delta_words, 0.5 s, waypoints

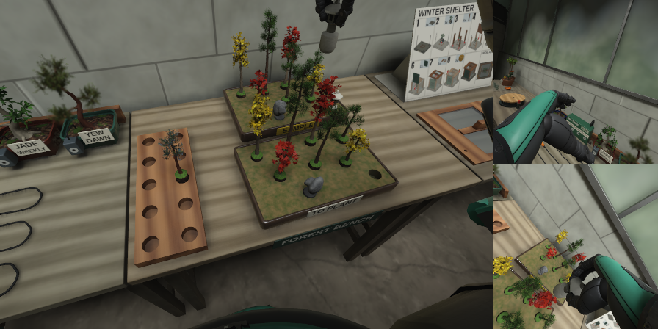R 160 156 478, 20 98 10, -43 0 90, 20, tips 15 27 124, 24 63 125, 6 62 125, -11 42 56, -22 41 51. L -553 123 27, 2 43 90, 90 40 -20, 96, tips 15 12 123, 21 -106 124, 4 -106 125, -13 -107 122, -28 -104 102. Base. Head -17 48. Camera 1381, 1 78 63, 100 -1 0

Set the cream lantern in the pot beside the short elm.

R right 120 down 44 near 52 cw 15 close 15t501511498i499493498m500495498r500500500l501499501 L right 0 B500500500
